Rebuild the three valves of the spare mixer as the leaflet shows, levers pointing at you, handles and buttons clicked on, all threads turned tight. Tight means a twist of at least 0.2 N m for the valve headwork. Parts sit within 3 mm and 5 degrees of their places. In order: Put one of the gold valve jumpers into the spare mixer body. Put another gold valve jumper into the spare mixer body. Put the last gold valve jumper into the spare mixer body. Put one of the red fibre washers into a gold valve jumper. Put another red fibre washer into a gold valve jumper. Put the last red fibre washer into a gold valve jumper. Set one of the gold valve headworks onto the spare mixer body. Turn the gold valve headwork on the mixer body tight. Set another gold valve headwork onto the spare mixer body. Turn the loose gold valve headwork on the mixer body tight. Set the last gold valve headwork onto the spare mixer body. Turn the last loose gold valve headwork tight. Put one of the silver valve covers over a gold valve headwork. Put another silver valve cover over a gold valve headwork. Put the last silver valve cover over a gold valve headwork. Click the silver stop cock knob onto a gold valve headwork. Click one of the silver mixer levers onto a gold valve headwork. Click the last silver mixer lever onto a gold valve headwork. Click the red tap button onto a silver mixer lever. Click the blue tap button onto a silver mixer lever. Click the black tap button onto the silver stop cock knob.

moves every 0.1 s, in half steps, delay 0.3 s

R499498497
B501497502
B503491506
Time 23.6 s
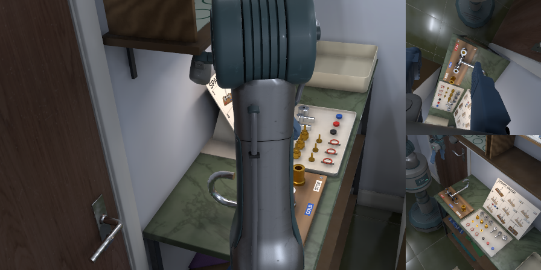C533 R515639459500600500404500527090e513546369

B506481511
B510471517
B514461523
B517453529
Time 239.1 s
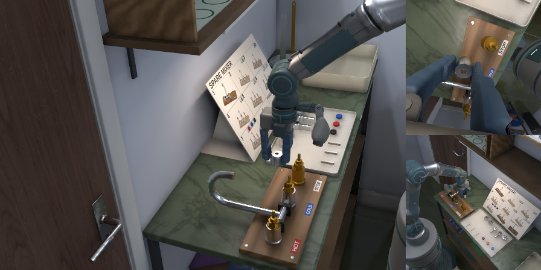C533 R542697513501600501591500459036e616580490

R477478381
R478478382
R479480385
R483488395
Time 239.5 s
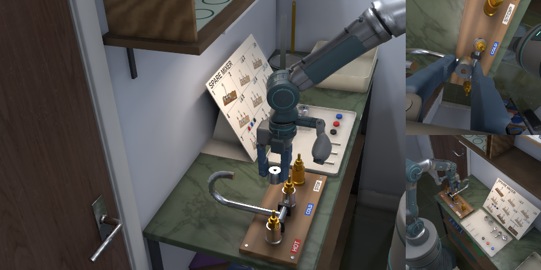C533 R537693490501600501591500459036e617579482

R485500414
R490510444
R495516470
R501510489499500502500
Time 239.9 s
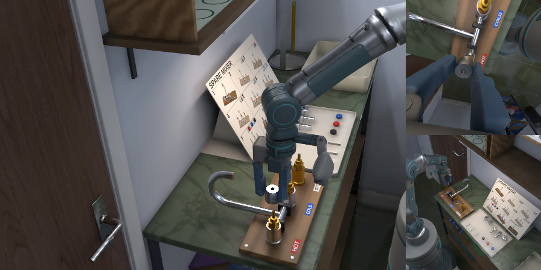C533 R533690468501600501591500459036e615579475

hold
hold
R503498499
hold
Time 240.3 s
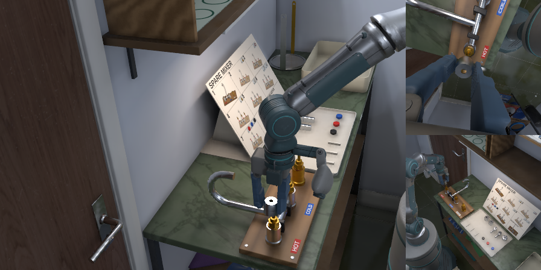C533 R532693462500600500591500459036e613580473

hold
hold
hold
hold
hold
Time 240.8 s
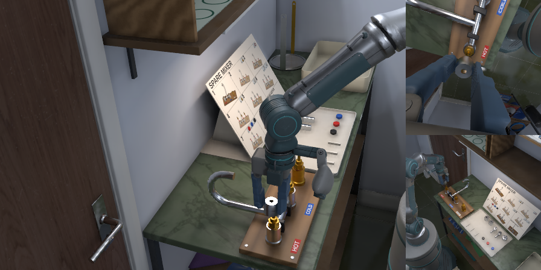C533 R532693462500600500591500459036e613580472

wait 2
R504502504
R508506511
R512510517
R511510519
R510512516500500500500
R509516509
R505520503
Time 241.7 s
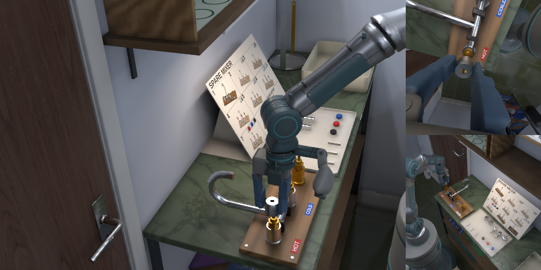C533 R533695464500600500591500459036e613580473

R502522501500500500500
R503526499
R503528499
R503528499
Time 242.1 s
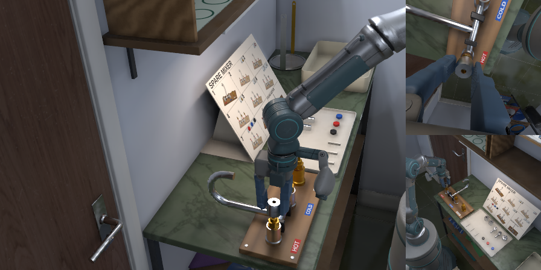C533 R534698466500600500591500459036e612581474

R504526500
R504524500
R503520499
R502512501
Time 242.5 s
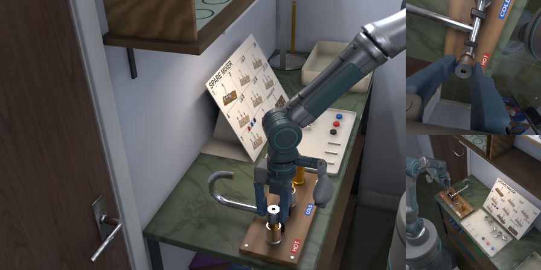C533 R534704466501600500591499459036e608582473

hold
hold
R503500499500500500510
hold
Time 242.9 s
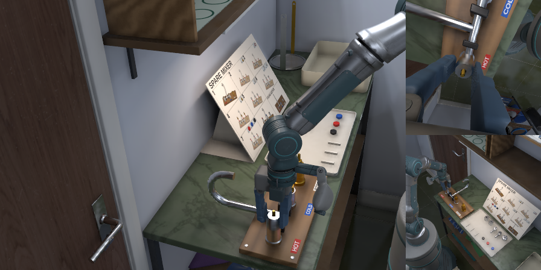C533 R534708466501600500591499459036e606583473

hold
hold
hold
hold
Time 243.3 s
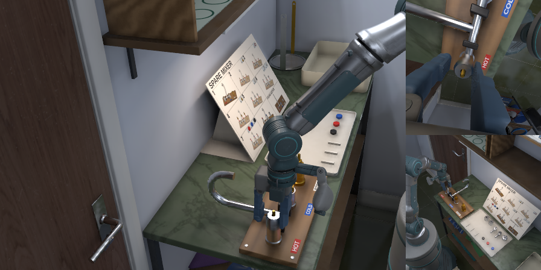C533 R534709466501600500591499459046e606583473

R504486500
R507474499
R506450501
R505432512
R511430546
R520446581
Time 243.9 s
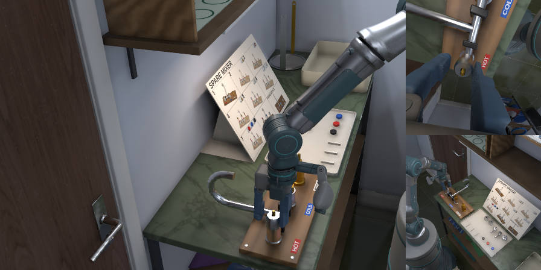C533 R534707466501600500591499459046e607583473

R525474606
R528494614
R529506617
R528510619
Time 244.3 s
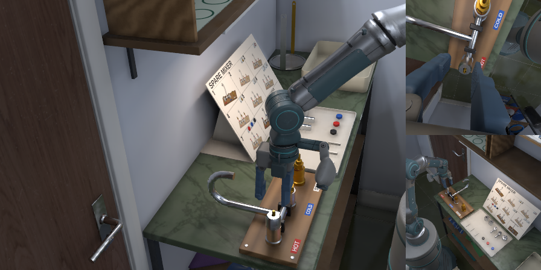C533 R536695474500600500591500459046e616579477

R528512619
R528512619
R528510619
R528510619
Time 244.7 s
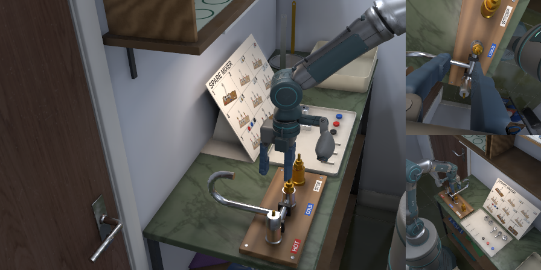C533 R541695497500600499591499459046e619578484

R528510619
R530512620
R530512620
R528512619
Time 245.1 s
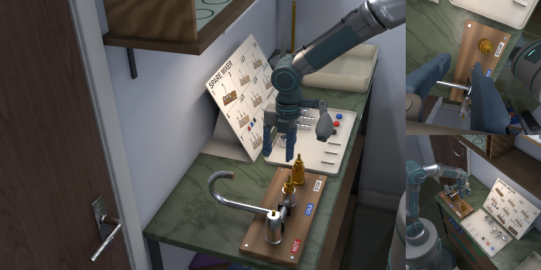C533 R546697521500600499591499459046e618579491

R528510619
R528512619
R527522616
R524536608
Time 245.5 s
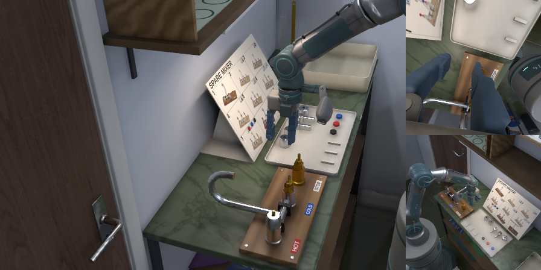C533 R551700545500600499591499459046e616582501

R520552581
R513562551
R507554521
R503536508
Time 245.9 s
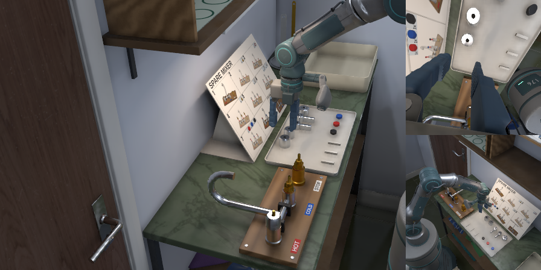C533 R556704568500600499591499459046e613587514

R502516501
hold
hold
hold
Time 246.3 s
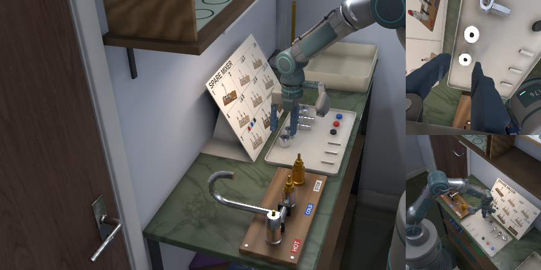C533 R558715575501600499591499459046e609592521

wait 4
R503504504
R505512507501500503500
R505518507
R504518502
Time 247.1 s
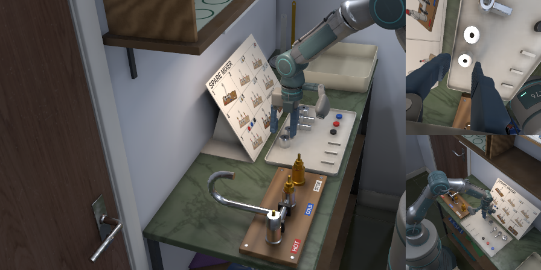C533 R558716575501600500591499459046e609593521

R501522498
R501528498
R501526498
R500520500
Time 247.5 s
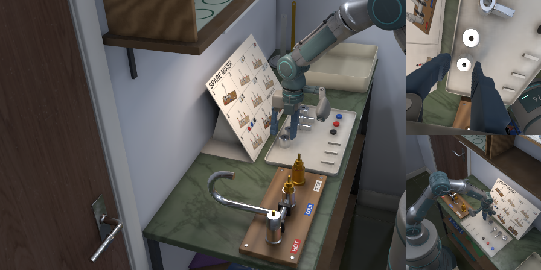C533 R558719576500600500591501459046e608594522

R500510500
hold
hold
hold
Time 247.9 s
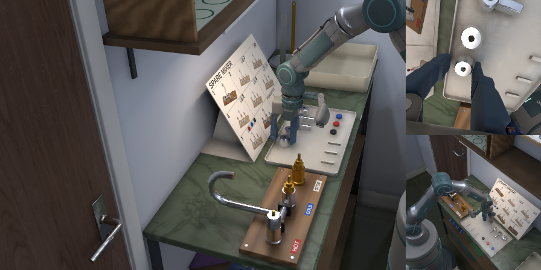C533 R558724576500600500591500459046e606596524

hold
R501498498500500500460
R501498498500500500460
R503498499500500500460
R503498499500500500490
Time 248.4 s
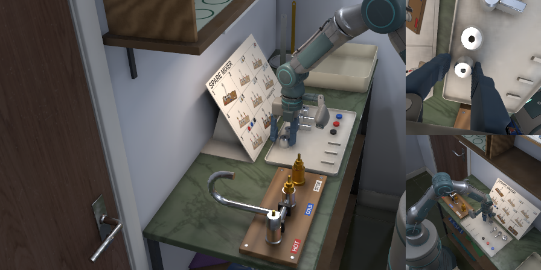C533 R558725576500600500591501459046e606596525

R503498499500500500490
R501498498500500500490
hold
hold
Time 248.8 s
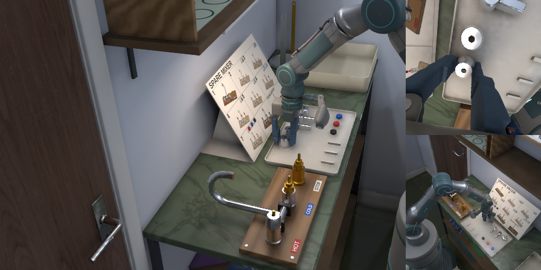C533 R558725576500600500591500459036e606596525

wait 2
R503488499
R501476498
R501454494
R500436487
R498420468
R494416445
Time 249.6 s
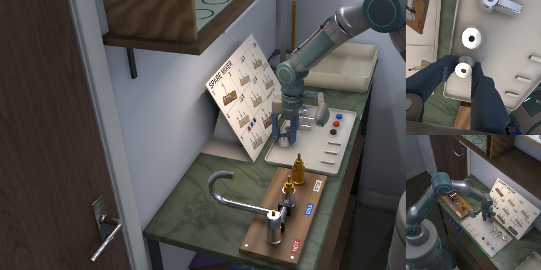C533 R558722576500600500591500459036e607596524

R490428421
R487444404
R487462395
R486468390
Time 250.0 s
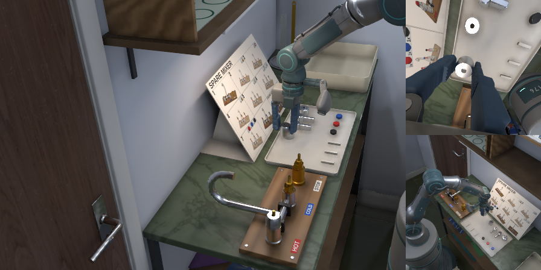C533 R557707568500600501591501459036e612589516

R486472388
R486472388
R486474388
R486474388
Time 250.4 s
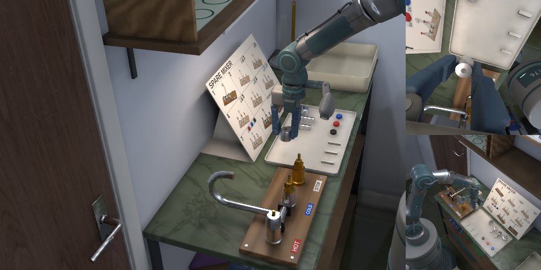C533 R554700547500600501591501459036e617582503

R486474388
R486474390
R487474391
R488476394
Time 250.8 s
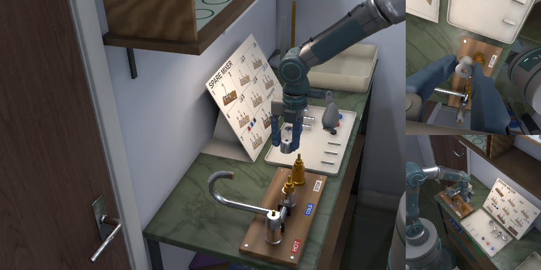C533 R551695525500600501591501459036e622578492

R489486405
R492498422
R495508451
R499512475
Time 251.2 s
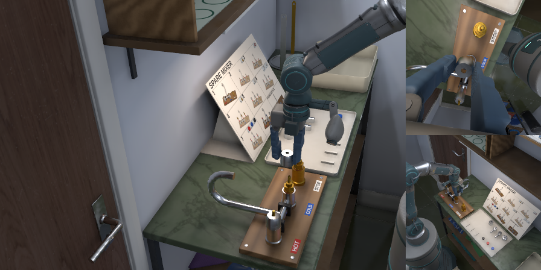C533 R548690504500600501591501459036e626576484

R502510492
hold
hold
hold
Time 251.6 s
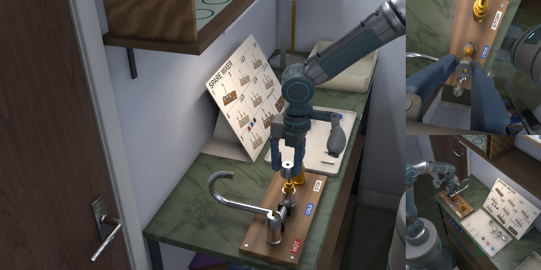C533 R547692495500600500591500459036e625576482

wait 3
R504502504
R508506511
R510510516
R512512517
R511514514
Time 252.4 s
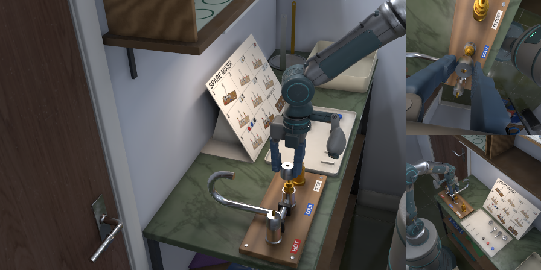C533 R547693495500600500591500459036e625576482

R509516509
R505518503
R503522499
R501526498
